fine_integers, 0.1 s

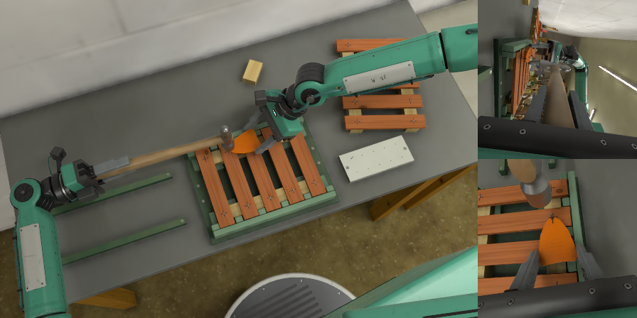R 551 -92 62, 3 59 -81, 100 -5 0, 55. L 593 199 137, -12 -99 7, 2 7 100, 32. Base. Camera 198 132 1060, 30 -16 -94, -45 -89 0
55131,-9238,6168,-19165,-18174,-6258,5460,59278,19945,13689,15000,-823,-1131,3181,0,0,0

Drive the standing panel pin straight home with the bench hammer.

55121,-9214,6197,-19164,-18170,-6266,4462,59290,19903,13854,14735,-793,-1156,7,-2,-6,1
